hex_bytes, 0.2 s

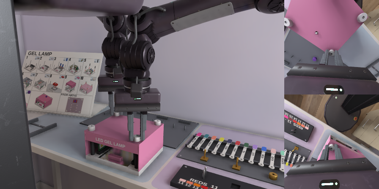R -12 270 580, 0 100 1, -100 0 -10, 18. L -83 269 765, 0 100 0, -100 0 -8, 19. Base. Camera 375, 0 27 96, 100 -1 0

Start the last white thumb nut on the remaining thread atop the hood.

800800800800800800B3A80080080080380380AB0F800800800
